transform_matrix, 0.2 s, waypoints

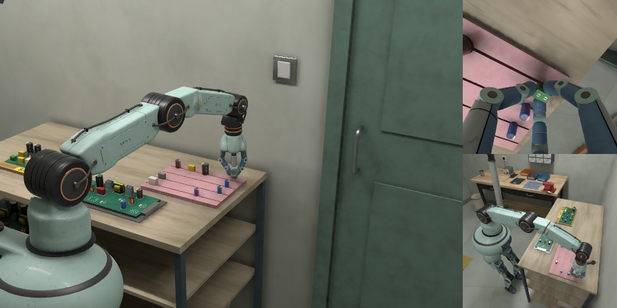R 697 -96 46, 2 0 -100, 1 -100 0, 12, tips 0 -13 146, 12 6 146, -13 7 146. Base. Camera -924 -955 918, 81 43 -40, 47 -88 1
matrix: 1.000 0.009 0.022 0.697 0.009 -1.000 0.002 -0.096 0.022 -0.002 -1.000 0.046; gripper: 0.012; thumb: 0.000 -0.013 0.146; index: 0.012 0.006 0.146; middle: -0.013 0.007 0.146
base: 0.000 0.000 0.000

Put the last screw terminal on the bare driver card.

matrix: 0.999 0.027 0.022 0.694 0.026 -1.000 0.003 -0.094 0.022 -0.002 -1.000 0.081; gripper: 0.000; thumb: 0.000 -0.006 0.142; index: 0.002 0.001 0.140; middle: -0.002 0.002 0.140
